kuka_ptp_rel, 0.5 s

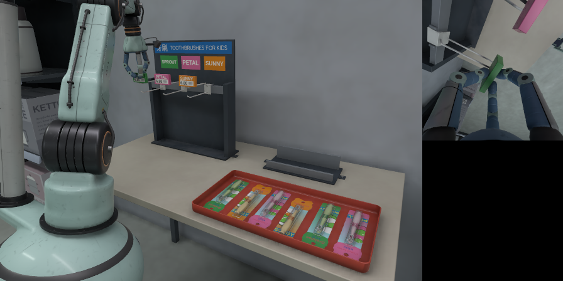R joints -38 20 64 -8 83 -140, 450 313 347, 7 3 -100, -100 5 -7, 16, tips 0 -15 146, 10 8 145, -17 10 144. Torso joints 159. Base. Camera -379 -583 493, 78 53 -34, 55 -83 -3

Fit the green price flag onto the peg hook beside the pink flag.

PTP_REL {A1 -0.27, A2 -0.19, A3 -2.11, A4 -0.05, A5 2.30, A6 0.19}
GRIP(71.6)
SET_thumb({thumb_x 0.0, thumb_y -30.5, thumb_z 0.9})
SET_index({index_x 26.8, index_y 15.5, index_z 2.4})
SET_middle({middle_x -21.4, middle_y 12.9, middle_z 2.1})
